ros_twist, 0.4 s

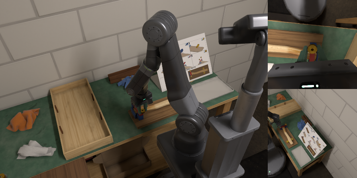R 333 136 117, 1 0 -100, -22 98 -1, 29. Base. Camera -489 429 1050, 72 -22 -66, -36 -93 -7

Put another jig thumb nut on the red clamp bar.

twist: {linear: {x: 0.057, y: 0.014, z: -0.030}, angular: {x: 0.00, y: 0.00, z: 0.00}}
gripper: {position: 0.000}
cmd_vel: {linear: {x: 0.000, y: 0.000}, angular: {z: 0.000}}
